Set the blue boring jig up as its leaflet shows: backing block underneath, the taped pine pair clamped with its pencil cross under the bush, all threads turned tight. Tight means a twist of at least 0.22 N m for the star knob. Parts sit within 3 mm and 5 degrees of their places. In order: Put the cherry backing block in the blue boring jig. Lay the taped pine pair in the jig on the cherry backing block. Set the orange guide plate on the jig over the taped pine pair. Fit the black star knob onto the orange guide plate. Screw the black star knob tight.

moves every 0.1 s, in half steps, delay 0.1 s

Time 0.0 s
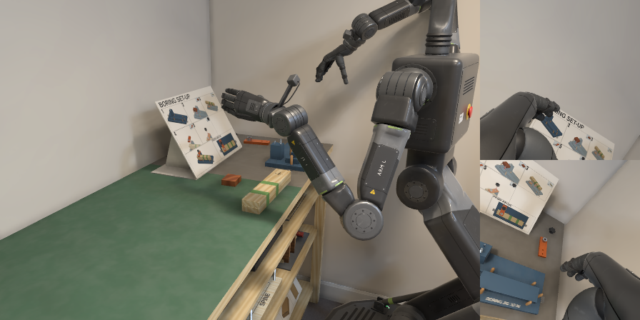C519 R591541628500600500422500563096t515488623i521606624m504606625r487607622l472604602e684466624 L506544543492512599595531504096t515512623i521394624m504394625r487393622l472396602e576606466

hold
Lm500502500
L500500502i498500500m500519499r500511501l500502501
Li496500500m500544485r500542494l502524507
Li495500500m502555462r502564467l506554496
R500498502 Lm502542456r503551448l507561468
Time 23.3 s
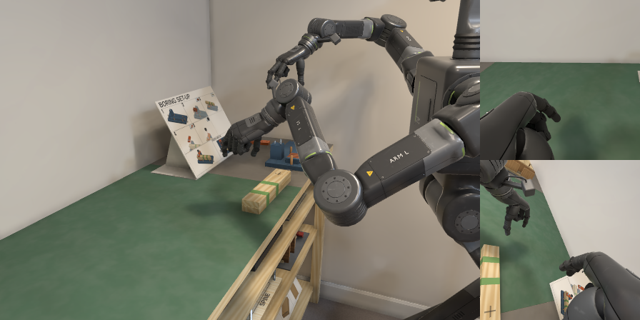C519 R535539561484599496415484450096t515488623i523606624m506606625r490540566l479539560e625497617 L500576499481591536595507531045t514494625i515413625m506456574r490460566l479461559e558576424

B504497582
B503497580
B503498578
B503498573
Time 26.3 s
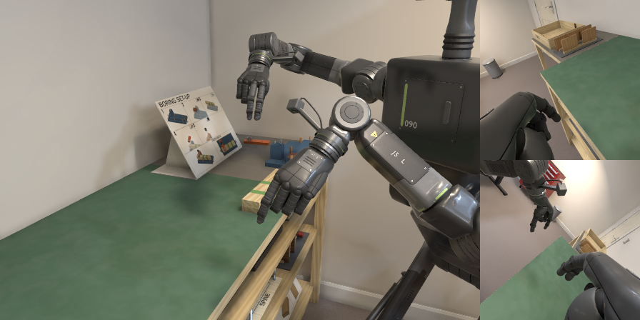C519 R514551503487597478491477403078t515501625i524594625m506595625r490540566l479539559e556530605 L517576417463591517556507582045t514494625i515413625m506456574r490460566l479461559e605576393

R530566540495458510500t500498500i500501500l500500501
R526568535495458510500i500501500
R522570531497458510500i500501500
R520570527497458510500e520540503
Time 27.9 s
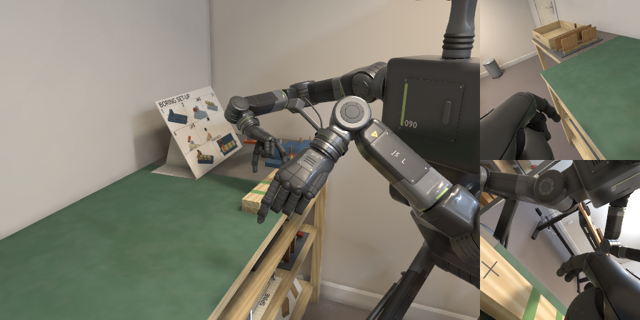C519 R524598535501591458588479457079t515500625i524594626m506594625r490540566l478539560e562551606 L517576417463591517556507582045t514494625i515413625m506456574r490460566l479461559e606576393

R502498500
hold
hold
R504504496500498500500t500503500i500496500m500495500
R504512492
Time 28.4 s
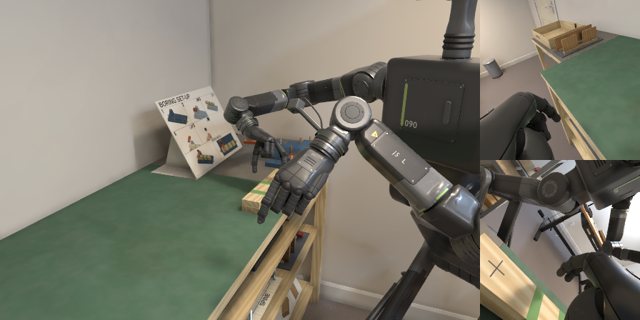C519 R524598535501591458588479457078t515500625i524593626m506594625r490540566l478539560e562551606 L517576417463591517556507582045t514494625i515413625m506456574r490460566l479461559e606576393

R503524488i500496500m500495500
R503536488t500503500i500498500
R501544490t500502500l500500499
R502546494t500511500i500495500m500494499r500501498l500500498
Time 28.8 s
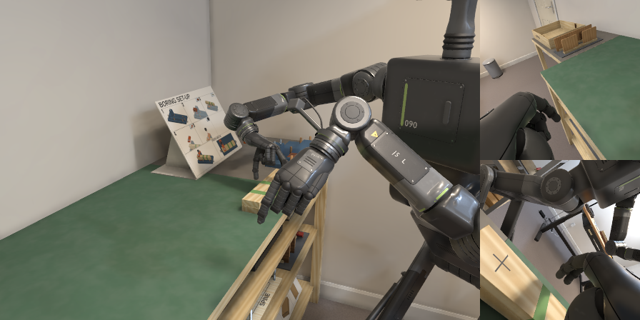C519 R525605533502591458588479458070t515504625i524589625m506589625r490540566l478539560e561555604 L517576417463591517556507582045t514494625i515413625m506456574r490460566l479461559e606576393

R502536496t500501500i500499500m501500500r501500500l501500500
R502528498500500502500t500506500i500496500m500497500r500500499l501500499
R502516498t500496500i500502500m500503501r500500501l501500501
R502508500m500502500
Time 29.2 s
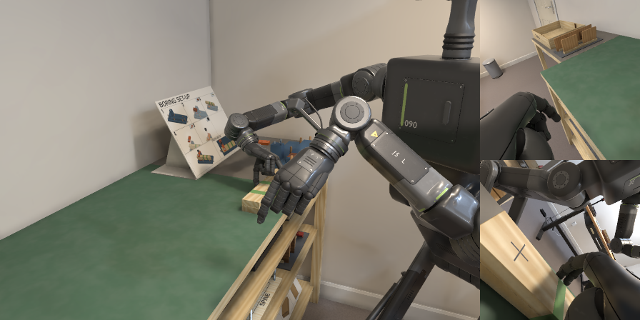C519 R524612533501591458588479458061t515509625i524586626m506586625r490540566l479539559e562559603 L517576417463591517556507582045t514494625i515413625m506456574r490460566l479461559e606576393

R502502500l500500501
hold
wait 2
Rt500503499i500495500m500494500
Rt500508499i500489500m500489500
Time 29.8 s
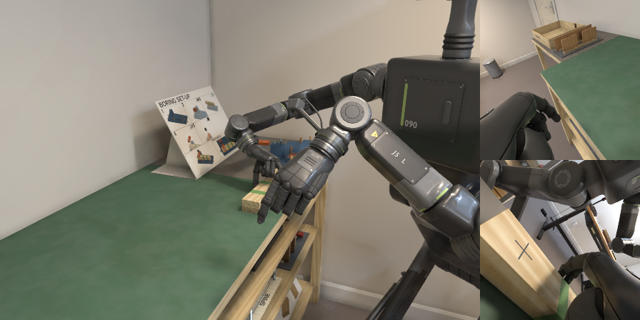C519 R524612533501591458588479458066t515506625i524587626m506588625r490540566l479539560e562560603 L517576417463591517556507582045t514494625i515413625m506456574r490460566l479461559e606576393

Rt500510500i500488500m500488500
Rt500506500i500498500m500497500
Rt500509500i500498500m500497499r500500499l500500499
Rt501522497i499492499m500491498r500500497l500500497
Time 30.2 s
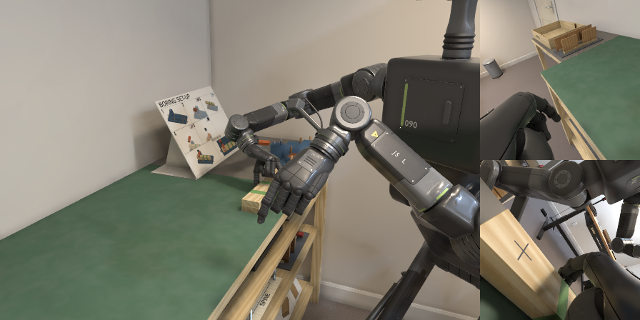C519 R525612533501591458588480458053t515512625i524580626m506581625r490540566l479539560e562559603 L517576417463591517556507582045t514494625i515413625m506456574r490460566l479461559e606576393

Rt502534492i498484497m500484495l501500497
Rr500500497
Rt503535491i499481496m499481495r500500497l501501497
R504494498
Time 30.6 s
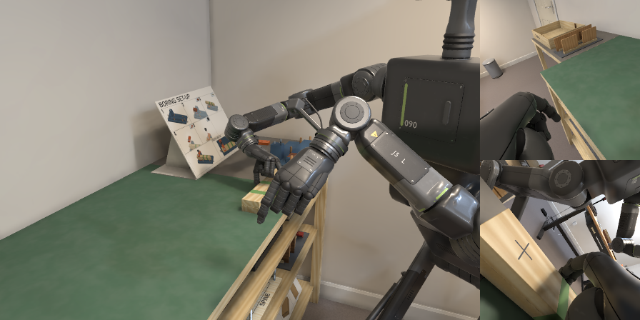C519 R524612533501591458588480458050t515514624i523578625m506580625r490540562l479539556e562559603 L517576417463591517556507582045t514494625i515413625m506456574r490460566l479461559e606576393

R502484498r500500497
R502472498i498483497r500501497l500500498e496480506
R500462500e494472508
R502456500t502534491i498484497m500484496r500501497l500500498
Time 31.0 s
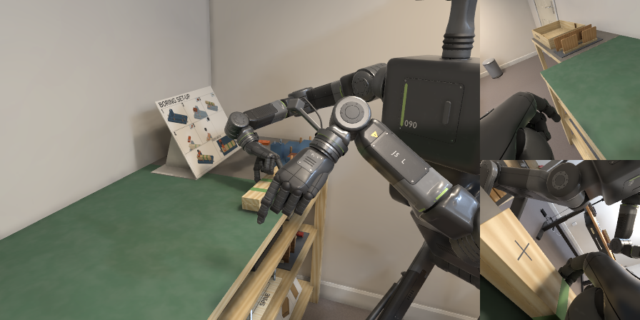C519 R524608533501591458588480458050t516514625i523578625m506579625r490541559l479540553e561556604 L517576417463591517556507582045t514494625i515413625m506456574r490460566l479461559e606576393

R502460500t502533492i499485498l500501498
R502470498t502532492m500485496r500501498
R502484498t501531492
R502492500t501530493r500501499l500501499
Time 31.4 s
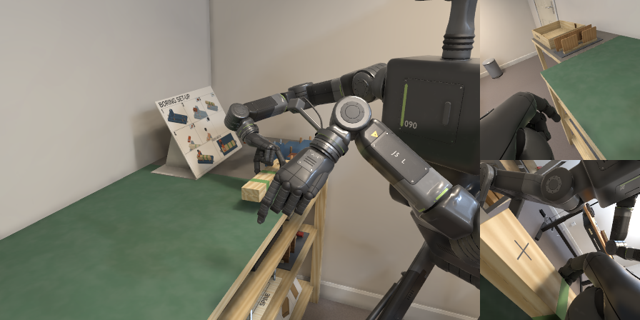C519 R525603533501591458588480458050t516514625i524578625m507579625r490542557l478541551e561553605 L517576417463591517556507582045t514494625i515413625m506456574r490460566l479461559e605576393

Ri499486498m499485497r499501499
hold
R502496498
Rt501529494r500501500
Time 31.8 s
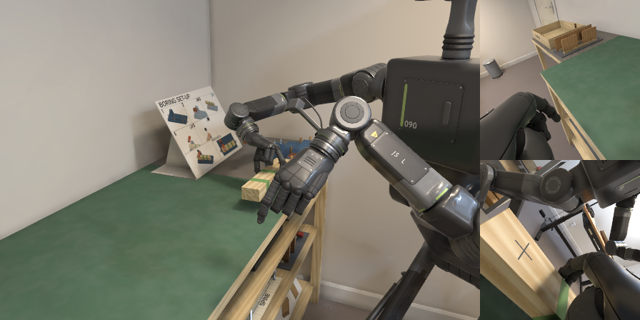C519 R525602533501591458588479458050t516514625i524578626m506579625r490542556l478542551e561553605 L517576417463591517556507582045t514494625i515413625m506456574r490460566l479461559e605576393

R494490498500504500500m500486497
R484482499500510500500t501528494
R468470500500522500500i499487498
R454460501500534500500
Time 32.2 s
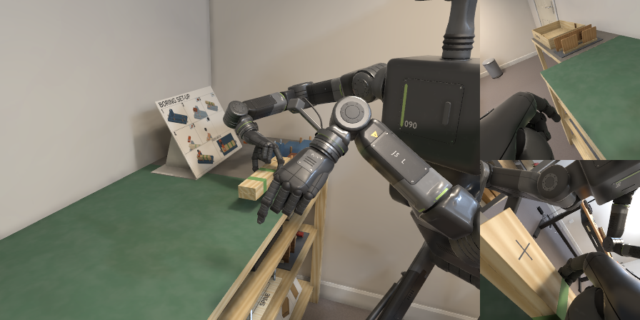C519 R521600533498591458585479451050t516513625i524578626m507579626r490543556l478542551e561552605 L517576417463591517556507582045t514494625i515413625m506456574r490460566l479461559e605576393

R436450504500544500500
R424444507500552500500e500484504
R419446511502556500500
R417452513502558500500
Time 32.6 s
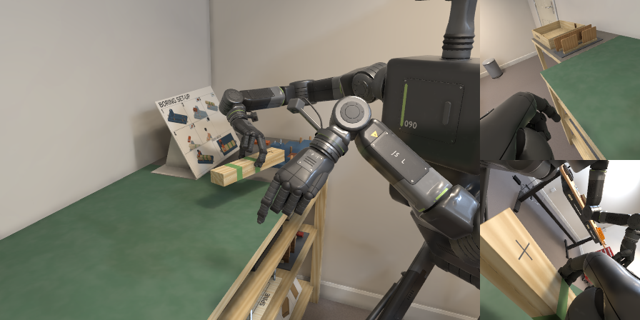C519 R505590535484591462563479425050t516513625i524578626m507579626r490543556l478542551e561549606 L517576417463591517556507582045t514494625i515413625m506456574r490460566l479461559e606576393

R417464517500558500500
R419472521500556502500
R429480520500548502500
R441486518502540502500e498486502
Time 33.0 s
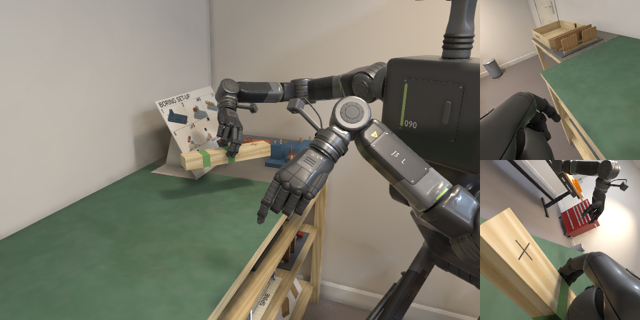C519 R488584539471591470530479407050t516513625i524578626m507579626r490543556l478542551e561549606 L517576417463591517556507582045t514494625i515413625m506456574r490460566l479461559e606576393

R459490512500528502500
R476494507500518502500
R490494503
hold
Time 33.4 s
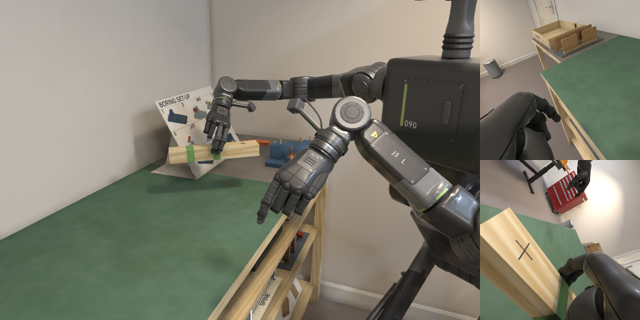C519 R482584542467591475516479404050t516513625i524578626m507579626r490543556l478542551e561547606 L517576417463591517556507582045t514494625i515413625m506456574r490460566l479461559e606576393

R502496500
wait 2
B500503496
B499512484
B499524468
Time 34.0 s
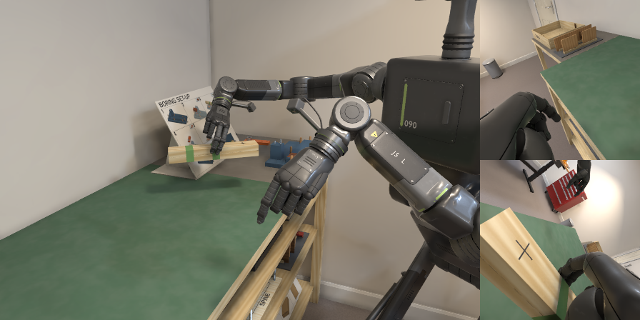C519 R482584543467591475516479403050t516513625i524578626m507579626r490543556l478542551e564547606 L516576417464591518557507582045t514494625i515413625m506456574r490460566l479461559e605576392

B499536452
B499545440
B499551433
B499553431
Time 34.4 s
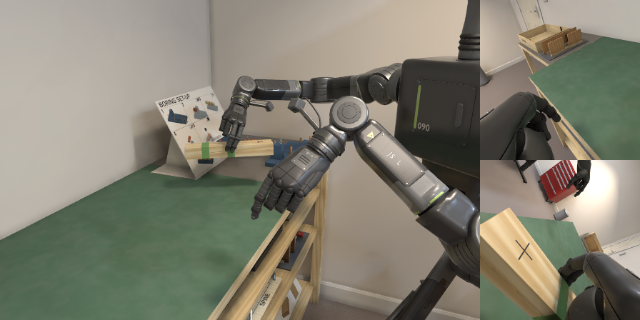C519 R500583550463591481501480402050t516513625i524578626m507579626r490543556l478542551e593547600 L516576421467591523569507572045t514494625i515413625m506456574r490460566l479461559e598576381

B500550434
B500545439
B499536451
B499525466
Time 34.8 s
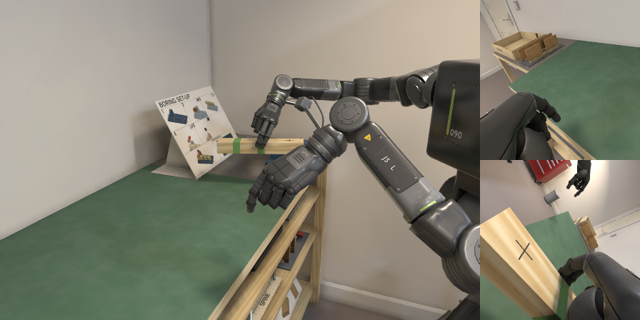C519 R524583556460591488483480404050t516513625i524578626m507579626r490543556l478542551e623547588 L514576426471591529581507558045t514494625i515413625m506456574r490460566l479461559e588576373

B499513483
hold
hold
hold
